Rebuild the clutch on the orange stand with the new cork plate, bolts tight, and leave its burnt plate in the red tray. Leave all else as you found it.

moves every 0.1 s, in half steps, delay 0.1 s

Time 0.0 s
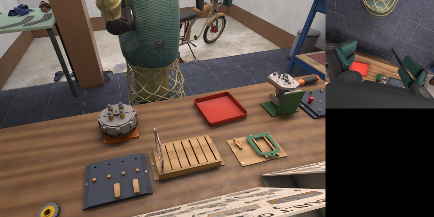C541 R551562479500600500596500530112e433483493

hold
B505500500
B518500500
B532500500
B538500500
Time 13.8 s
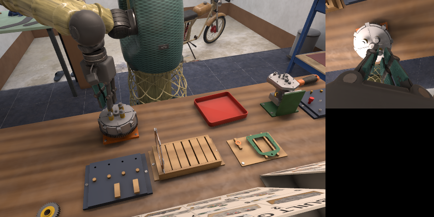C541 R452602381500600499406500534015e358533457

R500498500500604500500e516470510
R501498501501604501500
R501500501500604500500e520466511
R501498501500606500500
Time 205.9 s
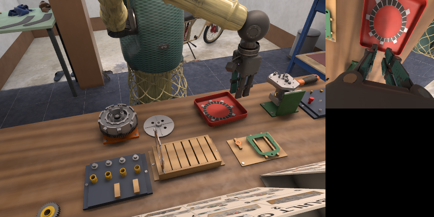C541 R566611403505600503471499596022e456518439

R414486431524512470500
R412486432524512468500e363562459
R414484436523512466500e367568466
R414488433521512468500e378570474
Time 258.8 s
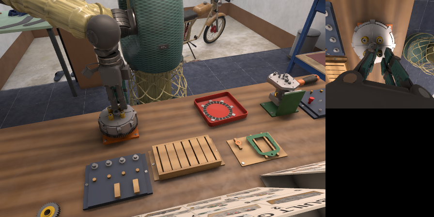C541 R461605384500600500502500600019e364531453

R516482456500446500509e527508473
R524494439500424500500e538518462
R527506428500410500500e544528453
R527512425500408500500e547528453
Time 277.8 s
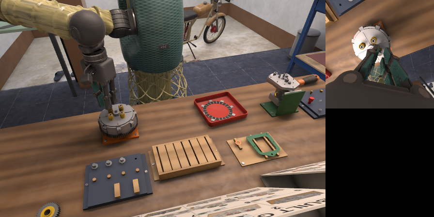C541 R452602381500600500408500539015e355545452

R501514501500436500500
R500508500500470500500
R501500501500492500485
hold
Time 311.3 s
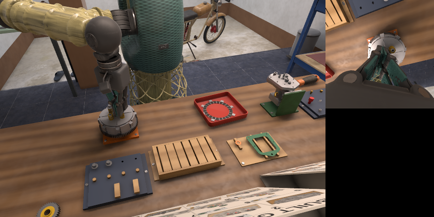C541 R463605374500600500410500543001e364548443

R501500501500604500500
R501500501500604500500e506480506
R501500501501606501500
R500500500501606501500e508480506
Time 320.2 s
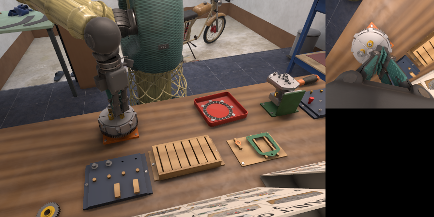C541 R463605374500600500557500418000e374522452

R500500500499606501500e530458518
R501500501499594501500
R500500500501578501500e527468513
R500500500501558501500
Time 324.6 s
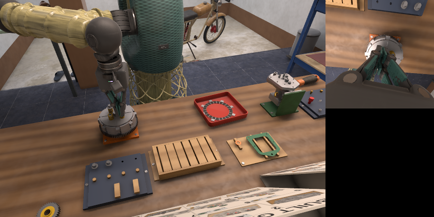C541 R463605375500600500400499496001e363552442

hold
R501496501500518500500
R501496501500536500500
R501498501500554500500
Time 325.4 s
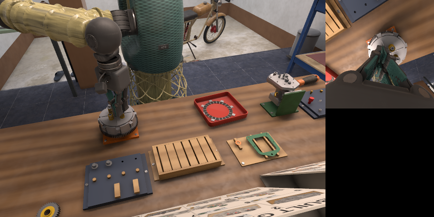C541 R463605375500600500419500559001e364549443

R501498501500604500500e504482504
R501498501500606500500
R500498500501606501500e508478506
R501498501501604501500
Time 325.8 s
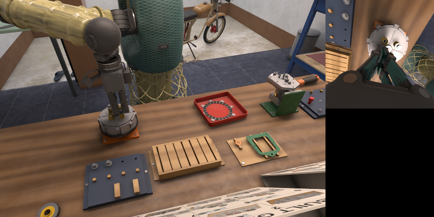C541 R463605374500600500485500599001e365544444

R501498501499604501500e507480507
R500498500499604501500
R500498500500606500500e508478506
R500498500501606501500
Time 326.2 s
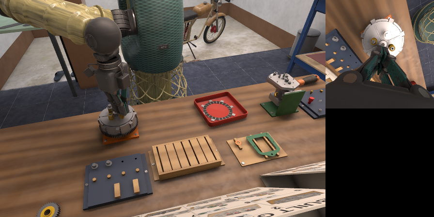C541 R463605374500600500559500581000e366540446

R501498501501606501500e511474509
R501498501500606500500
R500498500500604500500e510472510
R500498500501604501500
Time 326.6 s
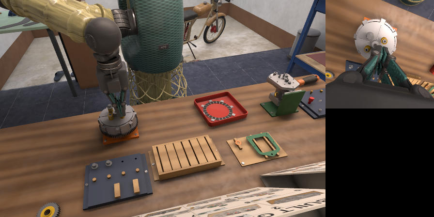C541 R463605374500600499599500514000e368534448

R501498501501604501500e516470510
R501498501500606500500
R500498500500608500500e518468513
R501498501501608501500
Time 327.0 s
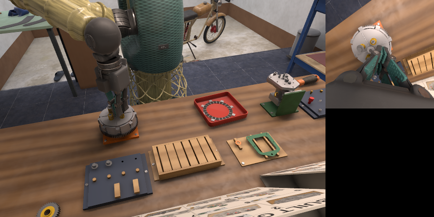C541 R463605374500600500579499439000e371527451

R501498501501608501500e523462514
R501498501499610501500e523462514
R500498500500606500500
R500498500500594500500e527462516
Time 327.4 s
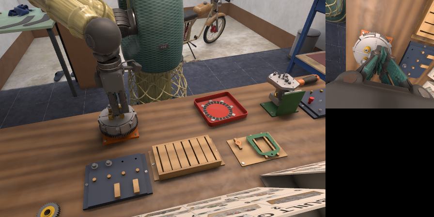C541 R463605375500600500510500400000e376519453

R500498500500578503500
R501498501500558503500e521476510
R500498500500540500500
R500498500500520500500
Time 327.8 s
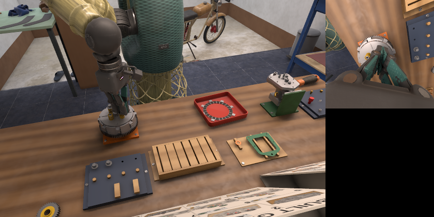C541 R463605375500600500458500409000e381513456

R500498500500506500510
R501498501500500500509
hold
hold
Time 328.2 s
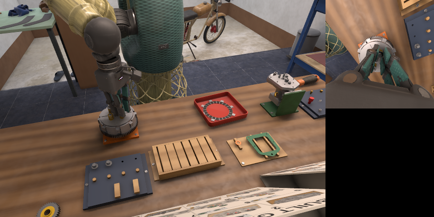C541 R463605375500600500453500412015e382512457

R500496500500490503500
R500488500499460501500
R501484501500428500500e473528490
R500490500500406500500e466542483
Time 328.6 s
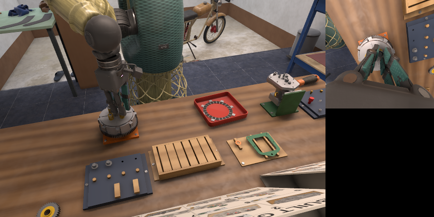C541 R463603375500600499472499404015e381512457

R499498499500394500500e468544482
R501500501500392500500
R503498503500392500500e476540484
R501498501500392500500
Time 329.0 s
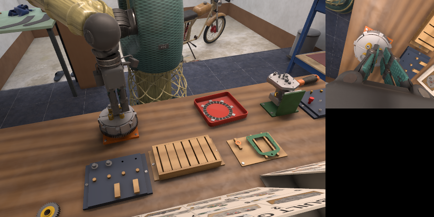C541 R463603375500600499548500412015e375520453

R499502499500394500500e482538484
R501500499500394500500
R501500501500394500500e484534484
R501498501500394500500
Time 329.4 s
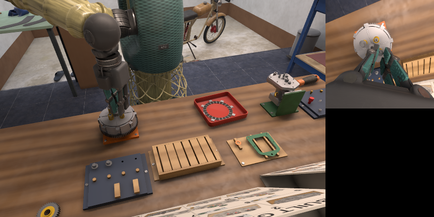C541 R463603374500600500596500473015e371528450

R500502500500394500500e487532487
R503500500500394500500
R501500501500392500500e490530490
R501498501500392500500
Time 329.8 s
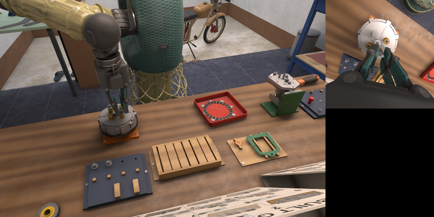C541 R463602374500600500586500551015e368535448

R500500500500394500500e490528490
R503500500500396500500
R501502501500394500500e493526490
R501500501500394500500
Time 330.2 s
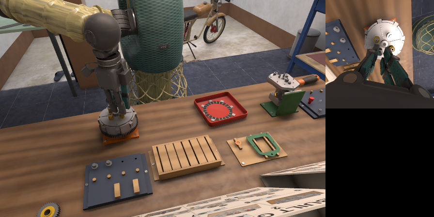C541 R464603374500600500523500597015e366540446

R500498500500396500500e493524493
R501498501500398500500
R501500501500400500500e494520494
R501500501500400500500
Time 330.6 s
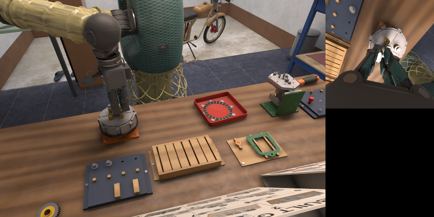C541 R463603374500600500448500585015e365545444

R500500500500400500500e494520494
R500500500500400500500
R500508500500406500500
R501512501500418500500e494522494
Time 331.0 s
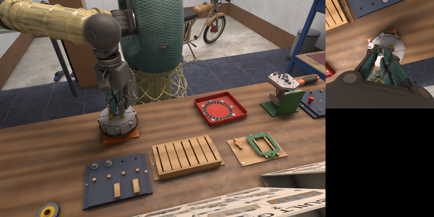C541 R463603374499600500404499527015e364549443

R501510501500450500500
R501506501500482500485
hold
R501498501500500500500
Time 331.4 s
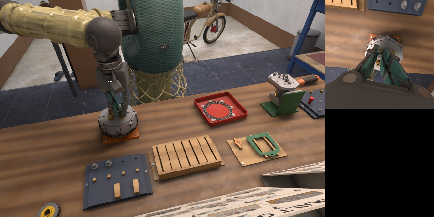C541 R463605375500600500400500496010e363552442

hold
hold
hold
R501498501500516500500
R501498501500536500500
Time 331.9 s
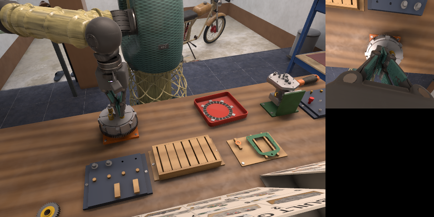C541 R463605375500600500400500496001e363552442

R501498501500554500500
R501498501500570500500e503490503
R501498501500588500500
R500498500500600500500e503484506
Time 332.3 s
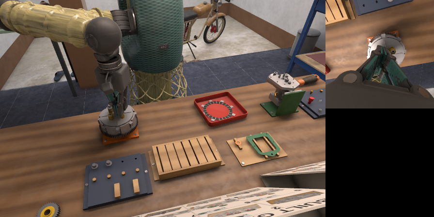C541 R463605375500600500406500534001e364550443

R500498500500602500500
R501498501500604500500e504484504
R501498501499606501500
R501498501501606501500e507480504
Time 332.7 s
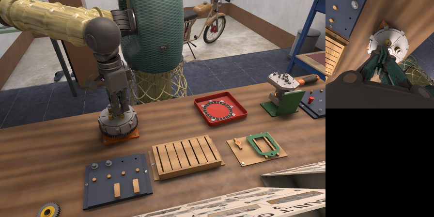C541 R463605375500600500456500590001e364547444

R501498501501604501500
R500498500500604500500e507478507
R500498500500604500500
R500498500500606500500e508478506
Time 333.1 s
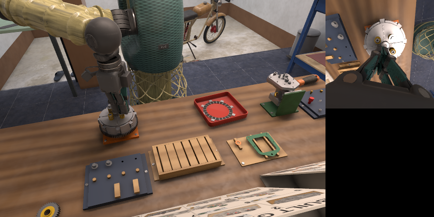C541 R463605375500600500533500595001e365542445

R501498501500604503500
R501498501501606501500e510476507
R501498501500606500500
R500498500500606500500e511474509
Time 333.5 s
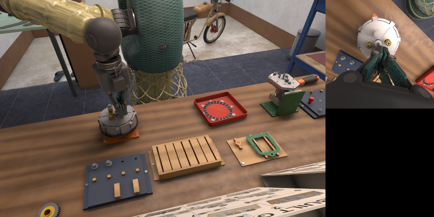C541 R463605374500600500590500543000e367536447

R501498501501604501500
R501498501501604501500e516472510
R501498501500604500500
R500498500500600500500e514470511
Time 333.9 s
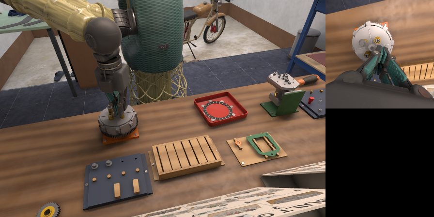C541 R463605374500600500594500467000e370530449

R501498501500590500500
R501498501500574500500e514476509
R501498501500556500500
R501498501501536501500
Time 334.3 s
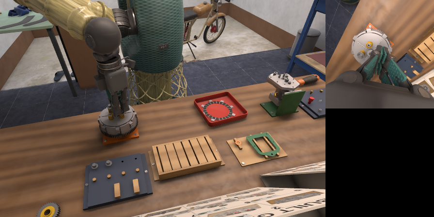C541 R463605374500600500554500416000e373524452

R501498501501518501500
hold
hold
R500498500500500500512
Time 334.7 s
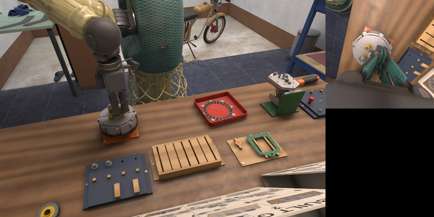C541 R463605374500600500539500408000e375522452

Re496506499
hold
hold
R501498501
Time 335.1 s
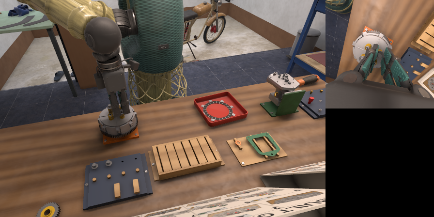C541 R463605374500600500539500408018e374523452

R501484501
R500468500500496500500
R499466493500472500500e497502500
R499474484499440501510e493518490
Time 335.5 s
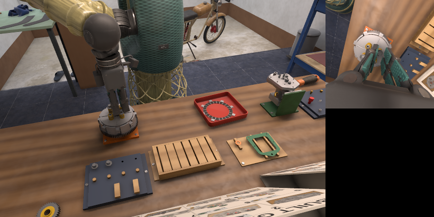C541 R463602374500600500540500408018e374522453

R497490477500418500500e493530482
R496500473500404500500e493534479
R494504472500398500500e494536477
R496504470499400499500e496534479
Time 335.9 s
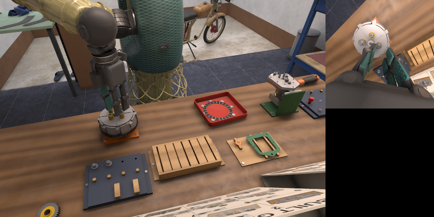C541 R462599370500600500583500444028e373527450

R496504473500400500500e497534480
R496504473499402501500e500532480
R496504473499402501500e500530480
R496504473499402499500e500528483
